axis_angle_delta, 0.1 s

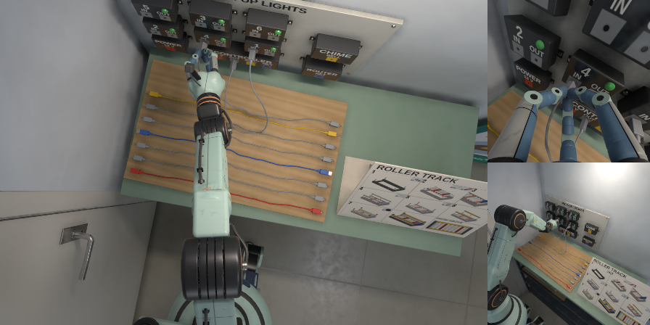R 691 177 1081, 88 28 -37, 24 -96 -16, 3, tips 0 -11 147, 4 3 144, -12 5 147. Base. Camera 347 27 2015, 8 -1 -100, 17 -98 2

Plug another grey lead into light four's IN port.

position: 0.7 0.0 0.1; rotation: 0.28 -0.88 -0.39 0.5; gripper: 0.0; thumb: 0.0 0.6 -0.3; index: -0.2 -0.2 -0.1; middle: 1.0 -0.4 -0.5
